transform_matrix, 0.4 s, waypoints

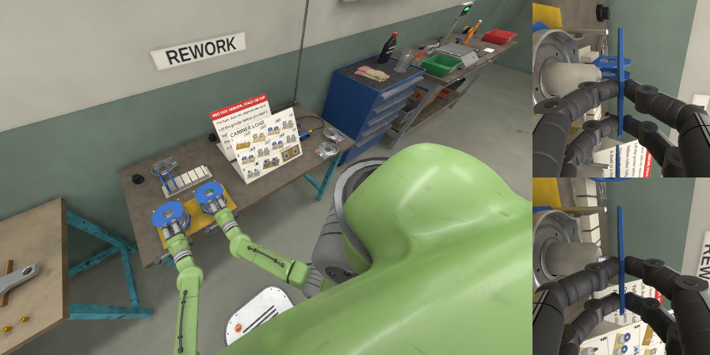R 564 -89 142, 99 -1 -12, 12 0 99, 0, tips 18 -6 146, 18 8 146, -18 7 146, -18 -7 146. L 566 103 143, 99 -1 -12, 12 0 99, 0, tips 18 6 146, 18 -7 146, -18 -7 146, -18 7 146. Base. Camera 93 -43 857, 49 -35 -80, -57 -82 0
right matrix: 0.007 0.122 0.992 0.564 1.000 -0.002 -0.007 -0.089 0.001 0.993 -0.122 0.142; gripper: 0.000; thumb: 0.018 -0.006 0.146; index: 0.018 0.008 0.146; middle: -0.018 0.007 0.146; ring: -0.018 -0.007 0.146
left matrix: 0.008 0.120 0.993 0.566 1.000 0.001 -0.009 0.103 -0.002 0.993 -0.120 0.143; gripper: 0.000; thumb: 0.018 0.006 0.146; index: 0.018 -0.007 0.146; middle: -0.018 -0.007 0.146; ring: -0.018 0.007 0.146
base: 0.000 0.000 0.000

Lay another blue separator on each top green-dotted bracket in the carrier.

right matrix: 0.008 0.121 0.993 0.565 1.000 -0.005 -0.008 -0.087 0.004 0.993 -0.121 0.098; thumb: 0.018 0.012 0.137; index: 0.018 -0.018 0.132; middle: -0.018 -0.017 0.132; ring: -0.018 0.017 0.132
left matrix: 0.009 0.121 0.993 0.563 1.000 0.001 -0.009 0.102 -0.002 0.993 -0.121 0.097; thumb: 0.018 -0.010 0.137; index: 0.018 0.017 0.131; middle: -0.018 0.016 0.132; ring: -0.018 -0.017 0.132
